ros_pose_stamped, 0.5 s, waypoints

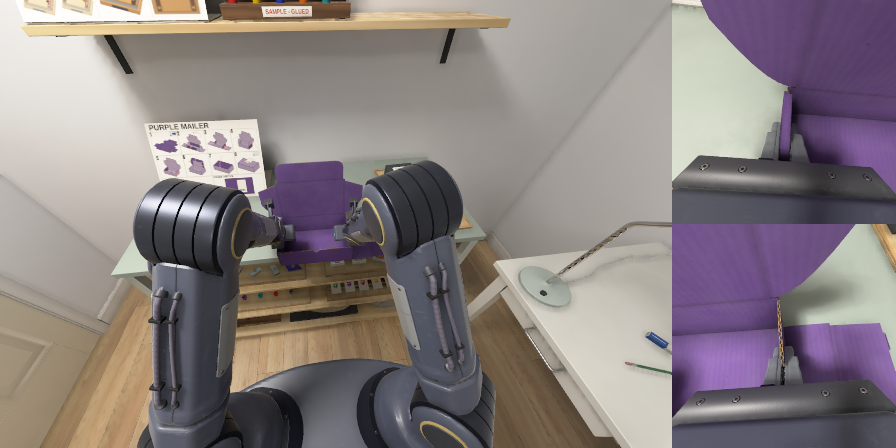R 556 -116 862, 60 0 -80, 0 -100 0, 3. L 571 114 870, 61 -1 -79, -2 -100 0, 10. Base. Camera 50 -10 1471, 67 -8 -73, -12 -99 0
right_pose: {position: {x: 0.5556, y: -0.1165, z: 0.8623}, orientation: {x: 0.948, y: -0.002, z: 0.317, w: 0.001}}
right_gripper: {position: 0.0025}
left_pose: {position: {x: 0.5713, y: 0.1135, z: 0.8700}, orientation: {x: 0.947, y: -0.009, z: 0.322, w: 0.003}}
left_gripper: {position: 0.0097}
base: {forward: 0.0000, left: 0.0000, turn_left: 0.000}

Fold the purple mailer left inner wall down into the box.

right_pose: {position: {x: 0.5555, y: -0.1169, z: 0.8614}, orientation: {x: 0.948, y: 0.000, z: 0.318, w: 0.000}}
right_gripper: {position: 0.0001}
left_pose: {position: {x: 0.5680, y: 0.1118, z: 0.8461}, orientation: {x: 0.949, y: -0.013, z: 0.315, w: 0.003}}
left_gripper: {position: 0.0082}
base: {forward: -0.0002, left: 0.0000, turn_left: 0.000}
